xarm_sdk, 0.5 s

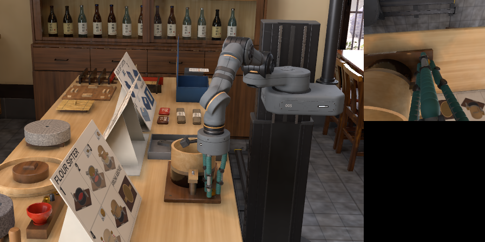R 560 -322 34, 0 0 -100, 77 64 0, 27. Base. Camera 2037 -394 772, -95 -2 -32, -3 100 2
arm.set_servo_cartesian([559.6, -322.3, 34.5, 179.8, -0.1, 129.5])
arm.set_gripper_position(181)
base.move(0.0, 0.0, 0.0)

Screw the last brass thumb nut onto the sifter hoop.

arm.set_servo_cartesian([559.0, -327.7, 111.4, 180.2, -0.2, 128.0])
arm.set_gripper_position(131)
base.move(0.2, 0.0, 0.0)
